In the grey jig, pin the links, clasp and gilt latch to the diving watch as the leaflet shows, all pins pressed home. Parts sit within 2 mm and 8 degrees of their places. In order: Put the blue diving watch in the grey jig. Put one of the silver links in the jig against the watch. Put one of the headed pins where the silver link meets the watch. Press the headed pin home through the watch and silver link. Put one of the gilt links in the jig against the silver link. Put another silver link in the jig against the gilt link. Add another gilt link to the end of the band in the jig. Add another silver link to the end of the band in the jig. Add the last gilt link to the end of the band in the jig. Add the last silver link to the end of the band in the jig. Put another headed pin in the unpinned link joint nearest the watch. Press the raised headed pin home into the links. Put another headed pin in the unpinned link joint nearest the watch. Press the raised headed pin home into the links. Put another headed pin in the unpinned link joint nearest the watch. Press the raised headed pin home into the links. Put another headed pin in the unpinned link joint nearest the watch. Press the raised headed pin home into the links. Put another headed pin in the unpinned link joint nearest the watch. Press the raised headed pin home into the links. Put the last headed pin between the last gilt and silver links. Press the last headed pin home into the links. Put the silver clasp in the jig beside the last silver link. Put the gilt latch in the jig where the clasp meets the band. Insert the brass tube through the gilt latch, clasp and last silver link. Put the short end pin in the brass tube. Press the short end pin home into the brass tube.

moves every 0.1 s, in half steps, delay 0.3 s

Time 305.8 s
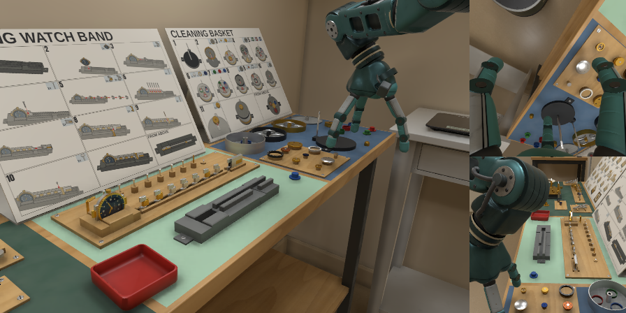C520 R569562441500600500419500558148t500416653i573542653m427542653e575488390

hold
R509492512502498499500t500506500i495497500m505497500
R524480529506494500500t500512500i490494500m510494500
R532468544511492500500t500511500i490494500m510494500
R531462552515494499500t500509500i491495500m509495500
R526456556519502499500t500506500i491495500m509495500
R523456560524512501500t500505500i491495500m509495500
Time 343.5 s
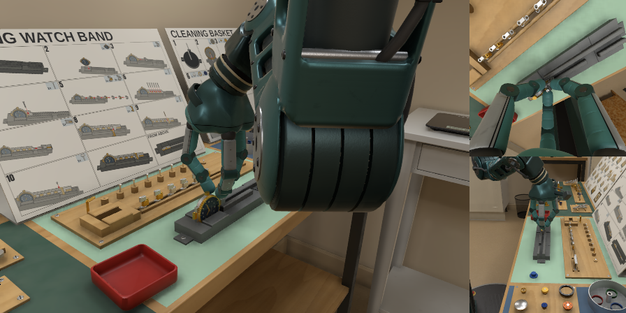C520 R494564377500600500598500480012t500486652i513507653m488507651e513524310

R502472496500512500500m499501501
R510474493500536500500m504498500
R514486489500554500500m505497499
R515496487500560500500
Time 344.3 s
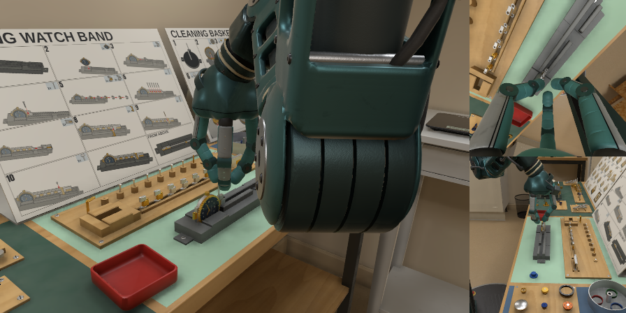C520 R497559374500600500582500442014t500485652i513508653m486508653e514525303

R500510500
hold
Rt500498501
hold
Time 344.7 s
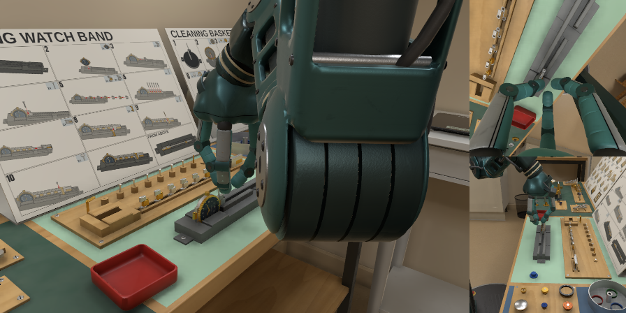C520 R497560374500600500580500440013t500486652i513508653m487508653e514525302

hold
R500510500t500497501
R500516500
R501522498
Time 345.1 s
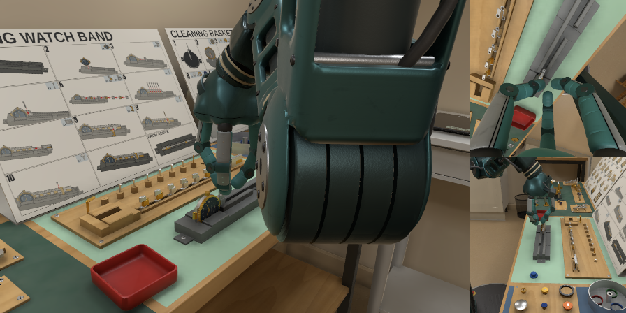C520 R497560374500600500580500440013t500486652i513508653m487508653e514525302

R500522500
R501524498t500496502
R501528498
R501528498t500494504
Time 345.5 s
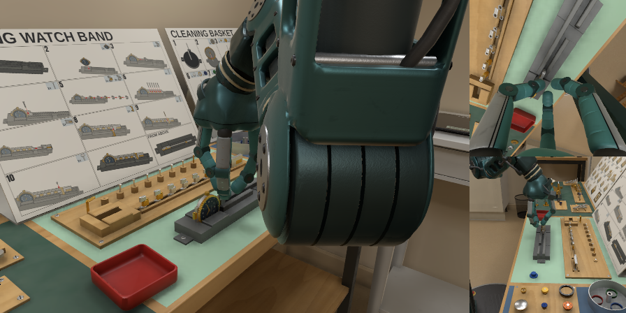C520 R497563375499600501580501440012t500488650i513508653m487508653e514525301

R501526498t500493505
R502526496t500490506
Rt500487507
Rt500485507
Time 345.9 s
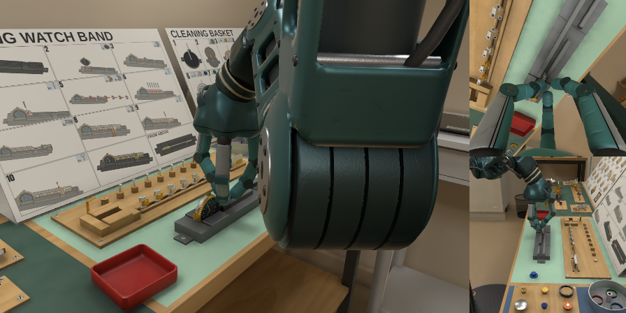C520 R497565375499600502580502440010t500491649i513508653m487508653e514525300

Rt500484508
Rt500483508
R503510497t500481509
R502494496t500480509
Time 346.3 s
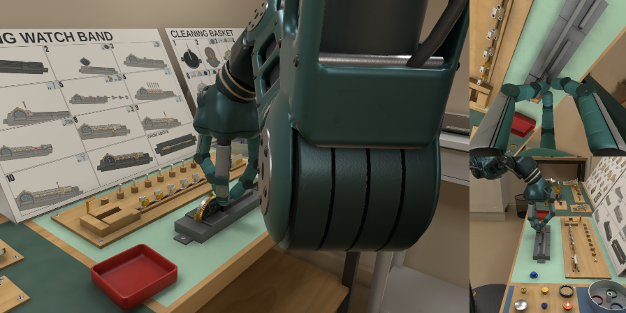C520 R497565375499600502580502440010t500491649i513508653m487508653e514525300

R498474499t500481507
R497460507t500486504i501501500m499500500
R489462535t500505497
R481478564t500512495
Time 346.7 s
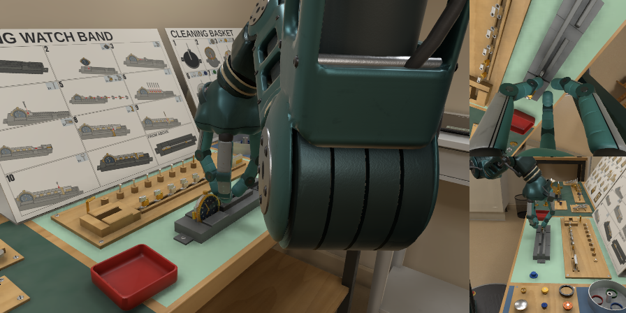C520 R497563374499600501580501440019t500477657i513508653m487508653e514525300

R475494587t500512495
R472504597
R472510599
R472514593
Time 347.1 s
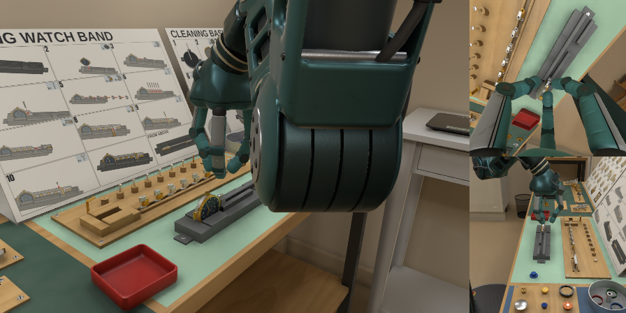C520 R494557383500600500580500440018t500480654i514508653m486508653e513524310

R478520574
R486524551
R492520527
R498510510
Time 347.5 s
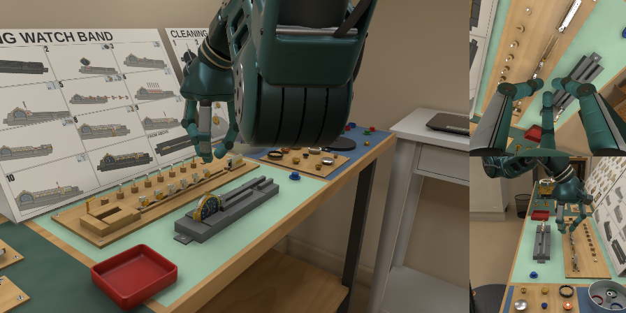C520 R488559404500600499580499440016t500483652i514508653m486508653e510519328

R500504500
R501502498
hold
hold
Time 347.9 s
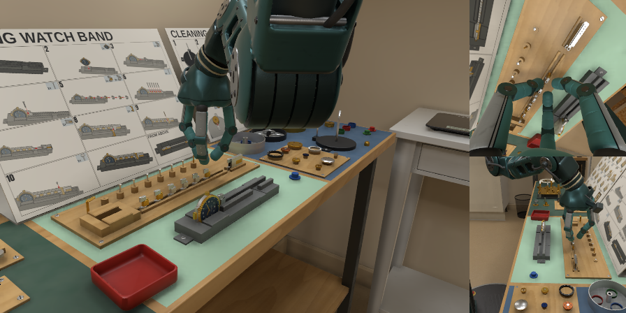C520 R487563409500600500580500440016t500483652i514508653m486508653e509517334

R500518500
R501534498
R501534498
R500520500
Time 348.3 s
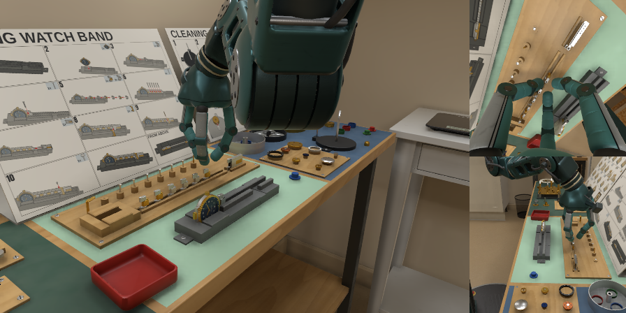C520 R487564409500600500580500440016t500483652i514508653m486508653e509517334

R500508500
hold
hold
Rt500503500i497498500m503498500
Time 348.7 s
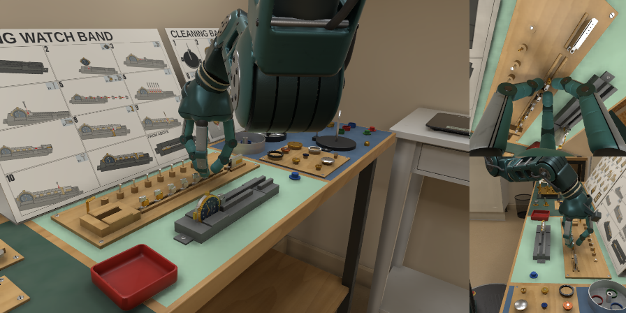C520 R487569409500600500580500440016t500483652i514508653m486508653e509517333

Rt500505500i495497500m505497500
Rt500505500
Rt500505500i495497500m505497500
Rt500501500i499499500m503498500
Rt500501499i498499498m502499498
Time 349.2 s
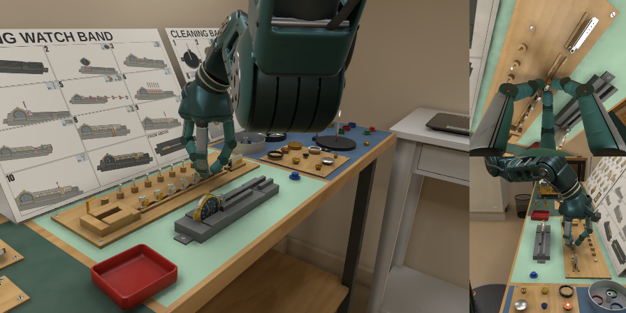C520 R487569409500600500580500440011t500486653i512507653m488507653e509517333

hold
Rm501499499
hold
hold
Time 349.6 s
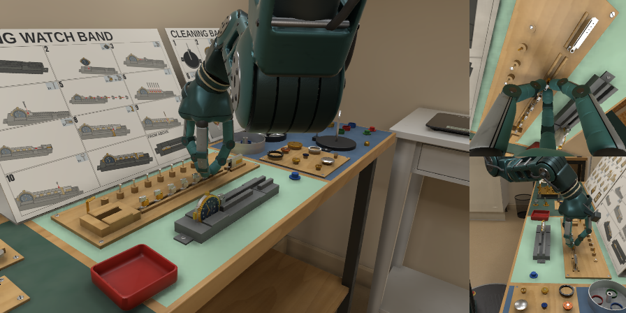C520 R487569409500600500580500440006t500488653i510506653m491505653e509517333

R500492500
R500482500
R500474500
R503470497
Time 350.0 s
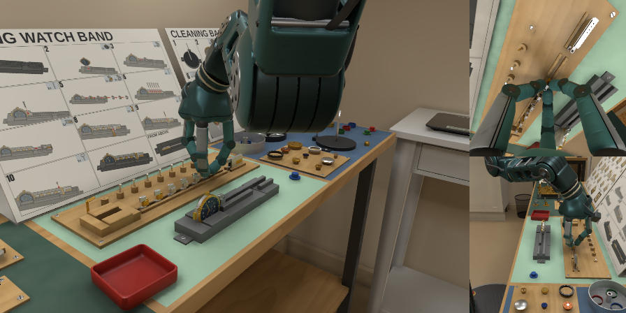C520 R487569409500600500580500440006t500488653i510506652m491505653e509517333

R526472481
R553478464
R572488451
R579496445
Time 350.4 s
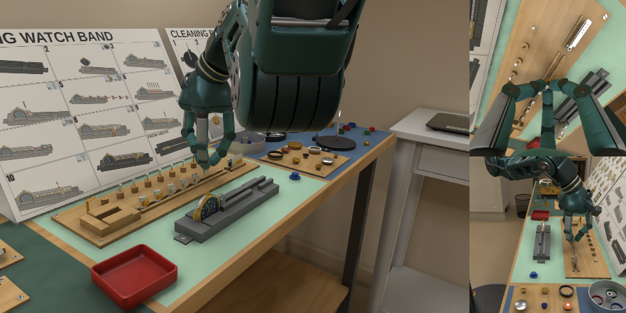C520 R487564408500600500580500440006t500488653i510506652m491505653e509517333

R569504452
R552510466
R528510482
R509508495
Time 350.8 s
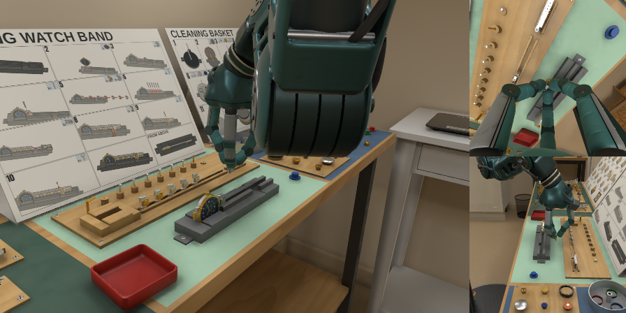C520 R503561398500600501580501440006t500488653i510506652m491505653e515521322

R500504500
hold
hold
R500510500500492500500
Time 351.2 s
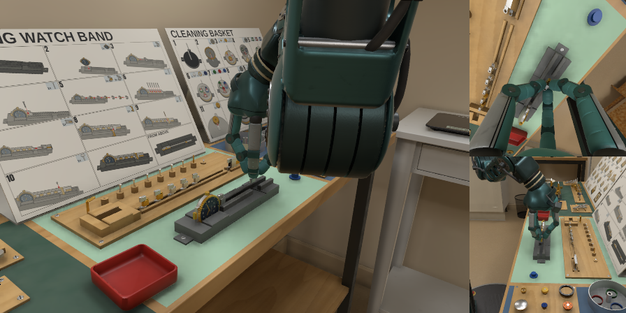C520 R508563394500600500580500440006t500488653i510506652m491505653e516522320

R500518500500486500500
R497516497500490500500
R491508490
R479504473
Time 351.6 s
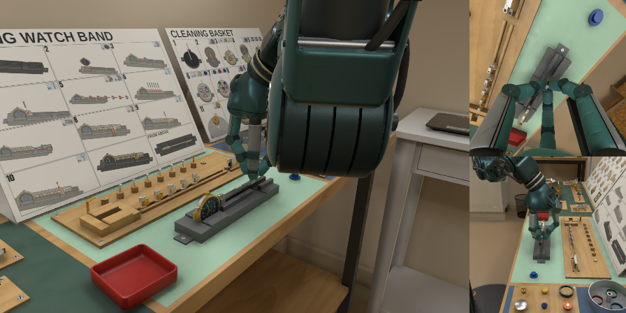C520 R508564394500600500582500442006t500488653i510506652m491505653e516522320

R468502459
R463500451
R466500452
R477502468
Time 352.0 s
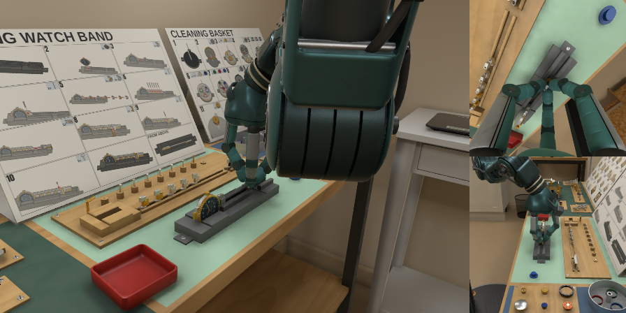C520 R506566392500600500584500446006t500488653i510506652m491505653e516523318

R489504484i499499500m501499499
R495502496t500501500i499500500m500499500
Rt500499500i501500500m499500500
Rt500498500i501501500m499501500
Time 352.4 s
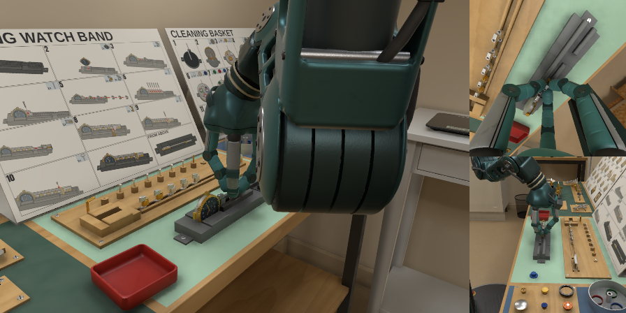C520 R499566382500600500584500446006t500488653i510506652m491505653e514525308

Rt500498500i502501500m498501500
Rt500497500i503501500m497502500
Rt500495500i505503500m494504500
hold
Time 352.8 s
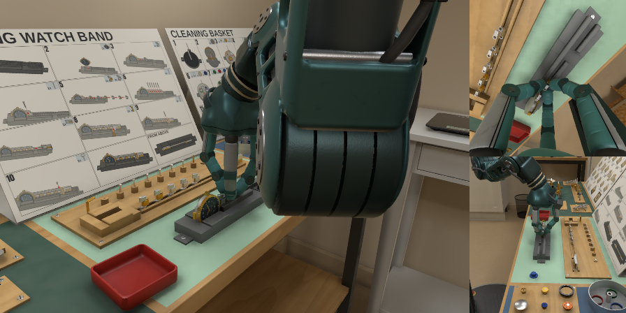C520 R499567382500600500584500446008t500487653i511506653m490506653e514525308

hold
hold
hold
hold
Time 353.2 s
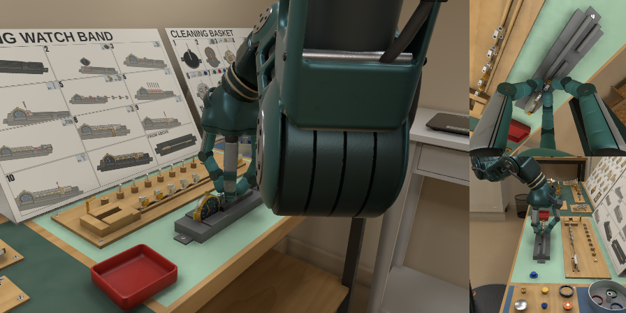C520 R499567382500600500584500446019t500481653i515509653m484509653e514525308

R499500502500478500500
R498502504500458500500
R498504505500450500500
R498504505500454500500
R497502501500472500500
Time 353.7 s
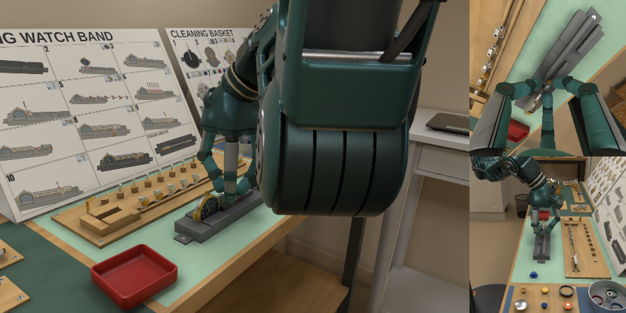C520 R499567382500600500589500455021t500481653i516509653m483510653e514524311

R496502494
R490502487
R488500484500500500500
R490500487
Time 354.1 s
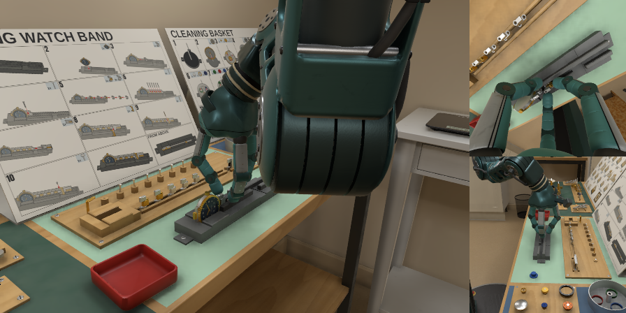C520 R498567383500600500598500480021t500481653i516509653m483510653e514524314

R494500493
hold
hold
hold
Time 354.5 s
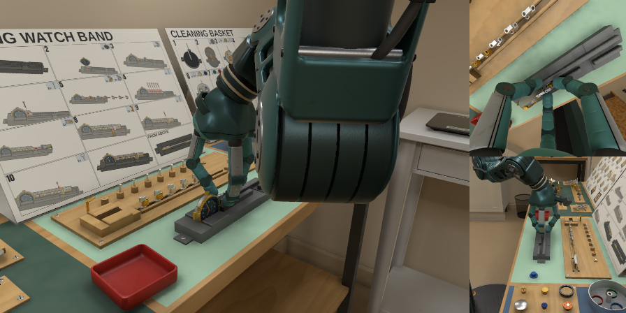C520 R496568380500600500598500480021t500481653i516509653m483510653e514524312

R500486500
R500470500
R500454500
R496450505500502500500t500503500i498499500m502499500
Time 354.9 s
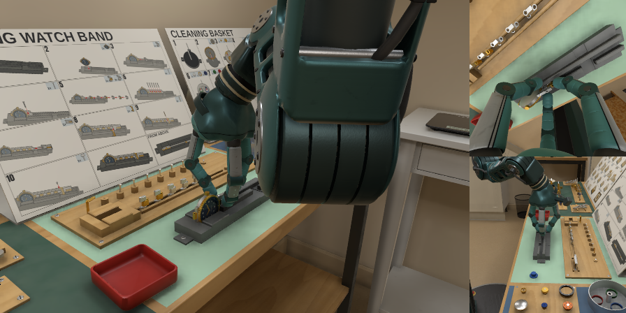C520 R496567380500600500598500480021t500481653i516509653m483510653e514524312

R481464533500514500500t500502499i498499499m502499499
R464484563498528499500t500502500i498499500m502499500
R450500583498540499500
R449512587500544500500
